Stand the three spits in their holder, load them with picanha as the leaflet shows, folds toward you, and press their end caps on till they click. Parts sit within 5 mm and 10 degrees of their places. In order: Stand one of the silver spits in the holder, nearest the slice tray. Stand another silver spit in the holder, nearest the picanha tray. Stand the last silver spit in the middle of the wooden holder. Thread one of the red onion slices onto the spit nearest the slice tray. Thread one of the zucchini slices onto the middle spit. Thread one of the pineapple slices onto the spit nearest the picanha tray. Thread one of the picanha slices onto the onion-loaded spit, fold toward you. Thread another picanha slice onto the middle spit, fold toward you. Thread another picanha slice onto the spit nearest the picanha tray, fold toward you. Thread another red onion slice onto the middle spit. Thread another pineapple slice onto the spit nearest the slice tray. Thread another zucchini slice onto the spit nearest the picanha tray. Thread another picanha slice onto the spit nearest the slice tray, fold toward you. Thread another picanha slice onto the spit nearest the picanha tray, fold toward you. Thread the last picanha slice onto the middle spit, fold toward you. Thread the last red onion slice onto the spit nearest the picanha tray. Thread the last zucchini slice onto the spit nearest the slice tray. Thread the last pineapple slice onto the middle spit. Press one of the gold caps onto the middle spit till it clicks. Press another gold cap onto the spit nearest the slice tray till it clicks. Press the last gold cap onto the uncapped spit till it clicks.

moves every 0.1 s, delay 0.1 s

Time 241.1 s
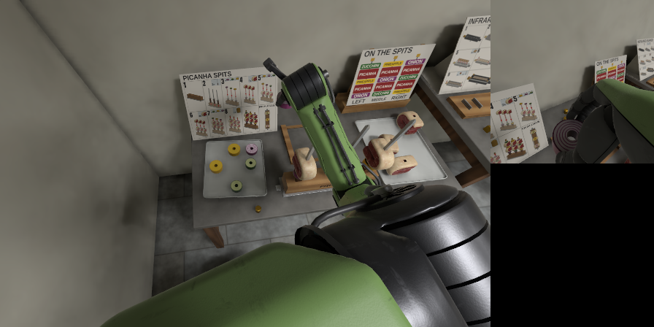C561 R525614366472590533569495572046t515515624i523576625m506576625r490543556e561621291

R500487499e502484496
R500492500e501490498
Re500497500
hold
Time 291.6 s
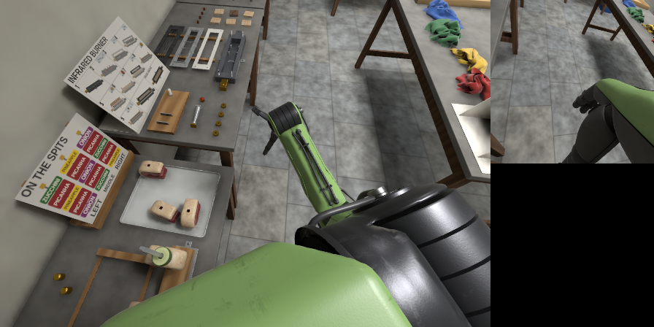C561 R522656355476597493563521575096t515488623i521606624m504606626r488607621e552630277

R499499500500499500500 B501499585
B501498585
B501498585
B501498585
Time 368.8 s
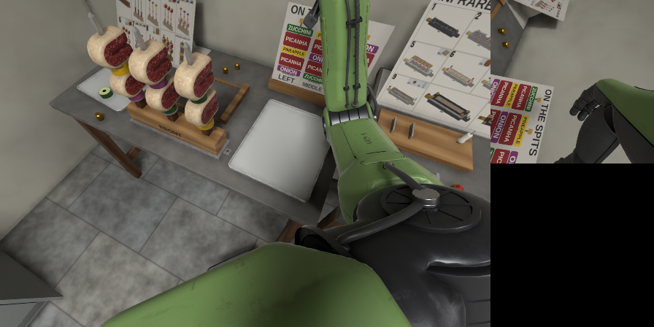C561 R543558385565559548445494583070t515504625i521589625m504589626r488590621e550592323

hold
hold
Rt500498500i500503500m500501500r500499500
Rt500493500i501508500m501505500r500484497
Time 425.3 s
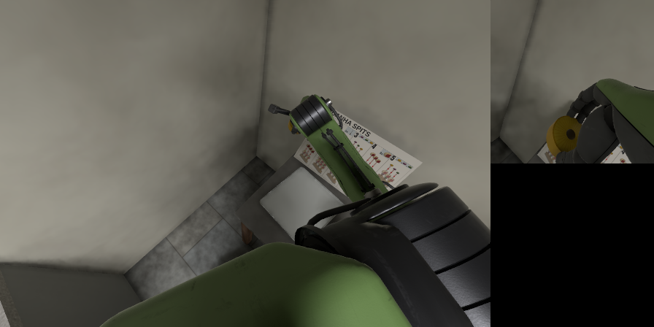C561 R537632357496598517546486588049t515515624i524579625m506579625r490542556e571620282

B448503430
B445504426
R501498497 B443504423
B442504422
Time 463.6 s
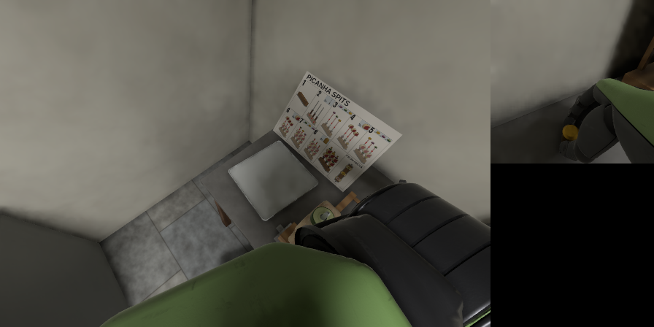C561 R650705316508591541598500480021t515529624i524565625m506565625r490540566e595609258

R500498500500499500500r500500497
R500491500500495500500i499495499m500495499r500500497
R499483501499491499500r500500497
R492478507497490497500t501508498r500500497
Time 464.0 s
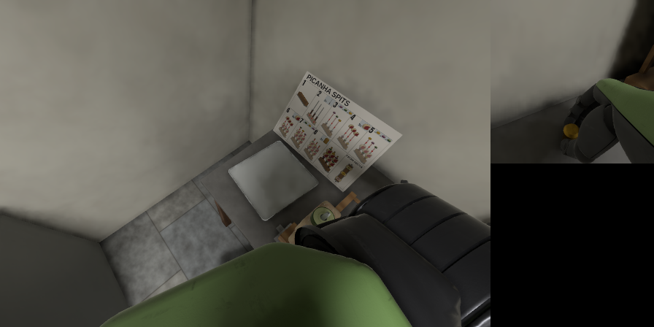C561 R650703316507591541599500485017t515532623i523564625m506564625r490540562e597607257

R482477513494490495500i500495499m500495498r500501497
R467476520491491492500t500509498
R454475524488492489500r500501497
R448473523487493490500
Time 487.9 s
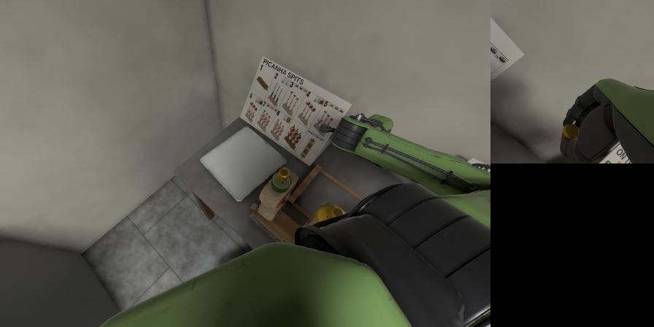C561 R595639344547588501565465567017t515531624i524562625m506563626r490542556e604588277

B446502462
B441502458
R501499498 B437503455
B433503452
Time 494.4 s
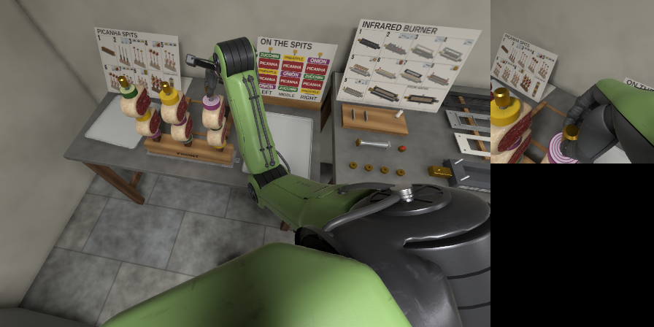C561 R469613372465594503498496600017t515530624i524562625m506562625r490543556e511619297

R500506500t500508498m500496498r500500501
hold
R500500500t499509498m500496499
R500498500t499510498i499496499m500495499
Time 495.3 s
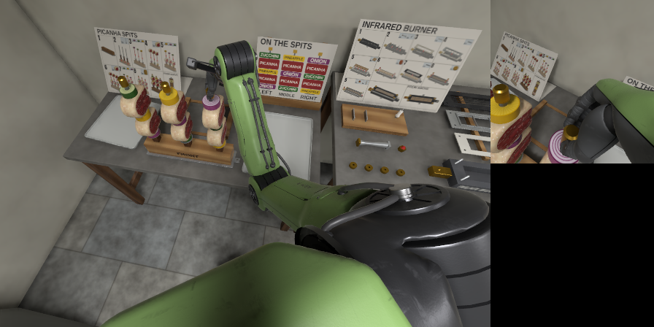C561 R469614372465593503498496600017t515530624i523562625m507562625r490543555e511619296

Rt500502500i500499500m500499500
Rt500499500i500501500m500501500
Rt500498500i500503500m500503500
Rt500497500i500504500m500504500
R500499500t500496500i499505500m500504500
Rt500489500i500512500m500512500r500498504
Rt500482500i500519500m500518500r500497506
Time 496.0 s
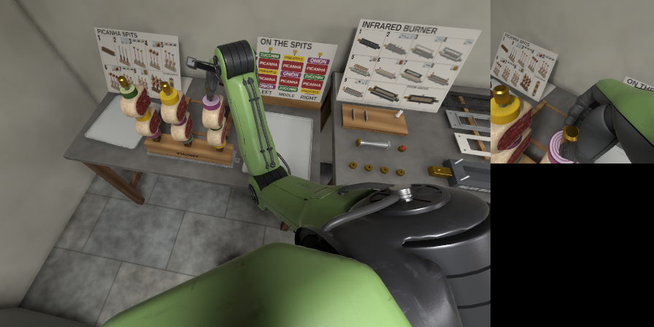C561 R469614372465593503498496600025t515526625i523566625m507566626r490543555e511619297

Rt500481500i501520500m500520500r500498508
hold
Rr500500504
hold
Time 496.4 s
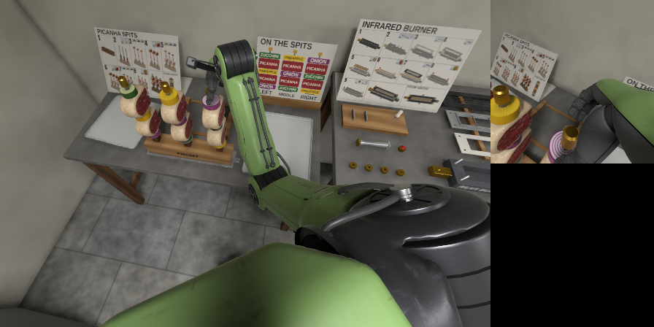C561 R469614372465593503498496600066t515507625i524587625m507587626r490540563e511619297

Rr500500502
hold
R501498499
R506488499500501500500
R510477498501502500500
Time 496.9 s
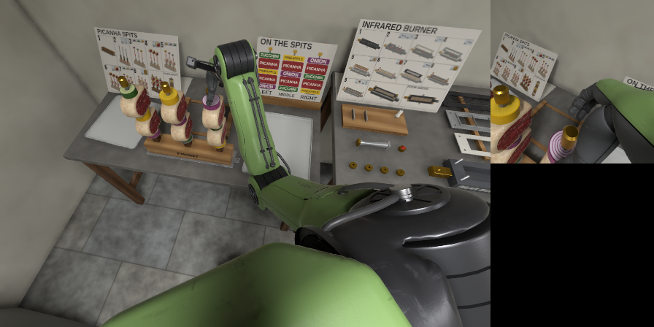C561 R469614372465594503498496600069t515505625i524589625m507589626r490540566e511619297

R507470491502501501500
R501467482504498502500
R493464472508494503500
R488465463511490505500
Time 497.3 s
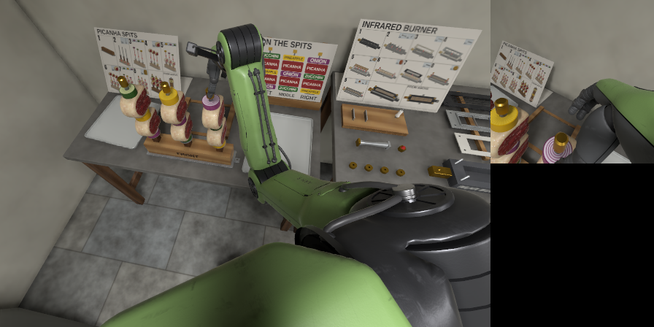C561 R472601368463593506499493600069t515505625i524589625m507589626r490540566e510617300

R488466458512490505500
R491468459512490506500
R495474465510492505500
R498481474507495504500
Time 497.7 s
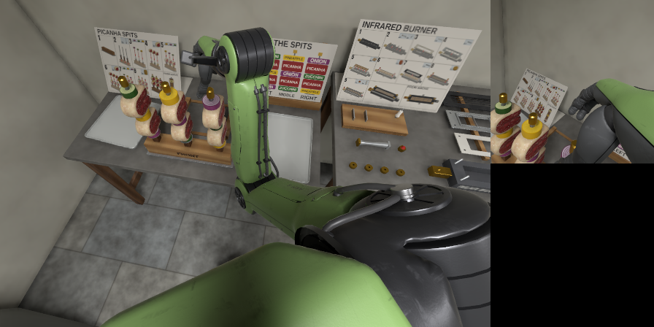C561 R468586352455587517486474596069t515505625i524589625m507589626r490540566e502618293

R499490486504497502500
R499497495
hold
hold
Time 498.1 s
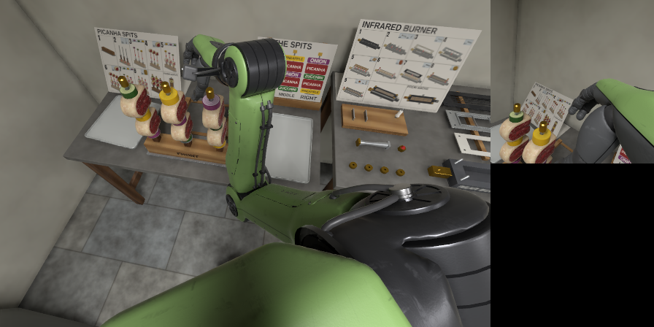C561 R467581345451584521483467593069t515505625i524589625m507589626r490540566e498618290

hold
hold
hold
hold
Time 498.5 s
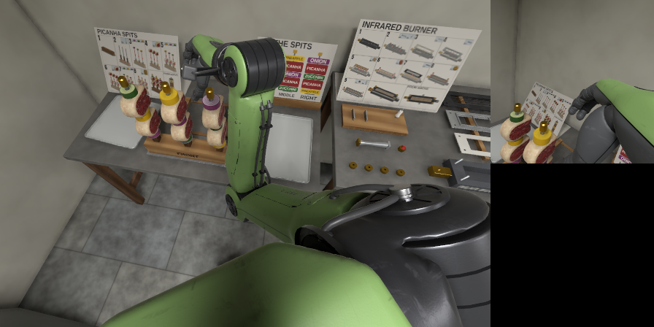C561 R467581345451584521482467593069t515505625i524589625m507589626r490540566e498618290

hold
hold
hold
hold
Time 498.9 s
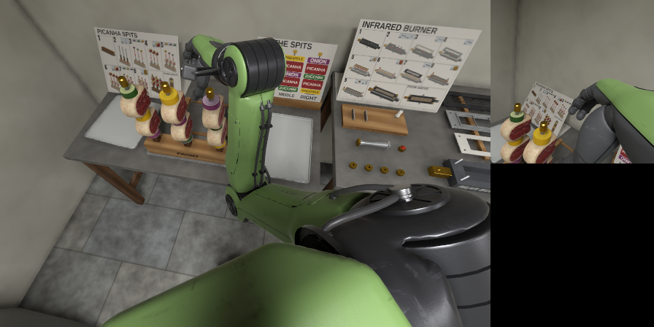C561 R467581345451584521482467593069t515505625i524589625m507589626r490540566e498618290

done
